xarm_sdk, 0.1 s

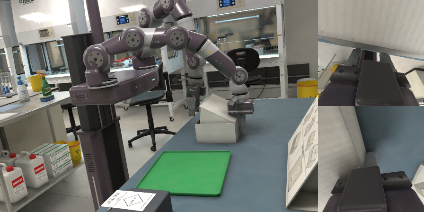R 553 -6 27, 0 0 -100, 100 4 0, 0. L 335 56 94, -18 0 -98, 4 -100 0, 58. Base. Camera 803 -1218 461, -43 87 -23, 90 41 -14
right.set_servo_cartesian([553.4, -6.3, 27.1, -179.9, -0.2, 92.0])
right.set_gripper_position(0)
left.set_servo_cartesian([335.1, 55.6, 93.7, -179.8, 10.1, 2.6])
left.set_gripper_position(521)
base.move(0.0, 0.0, 0.0)

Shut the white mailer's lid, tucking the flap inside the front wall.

right.set_servo_cartesian([551.7, -6.1, 26.0, -180.0, 0.0, 92.1])
left.set_servo_cartesian([359.8, 55.7, 100.3, -179.8, 9.8, 3.0])
